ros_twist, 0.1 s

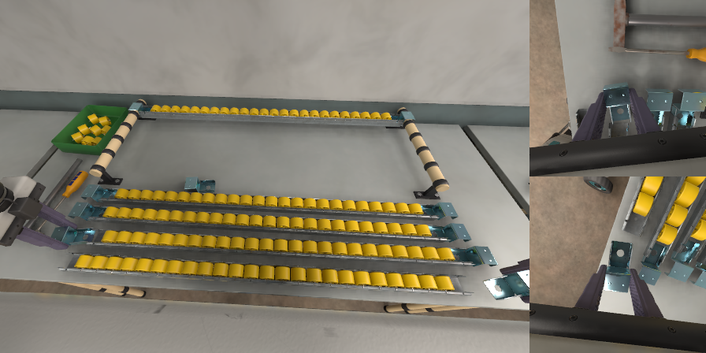R 235 -506 63, 0 0 -100, 98 21 0, 40. L 297 507 23, 0 1 -100, 99 15 0, 40. Base. Head 3 54. Camera 143 3 524, 58 3 -81, 5 -100 0

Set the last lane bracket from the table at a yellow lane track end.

right_twist: {linear: {x: -0.002, y: 0.024, z: -0.011}, angular: {x: -0.01, y: 0.00, z: -0.97}}
right_gripper: {position: 0.030}
left_twist: {linear: {x: 0.000, y: 0.000, z: 0.000}, angular: {x: 0.00, y: 0.00, z: 0.00}}
left_gripper: {position: 0.001}
cmd_vel: {linear: {x: 0.000, y: 0.000}, angular: {z: 0.00}}
head: {pan: 0.00, tilt: 0.00}
